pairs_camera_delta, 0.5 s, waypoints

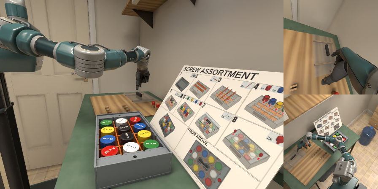R -18 -51 865, -12 96 25, 18 -22 96, 62, tips 15 -6 124, 15 99 125, 6 43 74, -10 40 66, -22 39 60. Base. Camera 1162, 3 -97 -25

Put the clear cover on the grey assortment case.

position x=+4 y=-20 z=+101 rotation rx=+1.6 ry=-26.6 rz=-12.1 thumb thumb_x=+0 thumb_y=+0 thumb_z=+0 index index_x=+0 index_y=-1 index_z=+0 middle middle_x=+0 middle_y=+0 middle_z=+0 ring ring_x=+0 ring_y=+1 ring_z=-1 little little_x=+0 little_y=+0 little_z=-1 | base forward=+0 left=+0 turn_left=+0.0
